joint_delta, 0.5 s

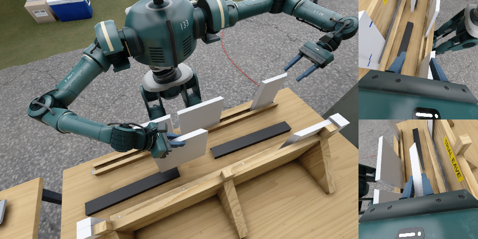R joints 75 56 -79 106 -62 56 -52, 443 -101 276, 0 75 -66, 100 0 0, 19. L joints 57 93 -59 85 -43 93 -97, 355 447 307, 1 -71 -70, -100 0 -1, 62. Torso joints 441. Base. Camera 716 -162 803, -56 14 -82, 36 93 -8

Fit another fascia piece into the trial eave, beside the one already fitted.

R544290457385434448604482 L500501500500501500499500
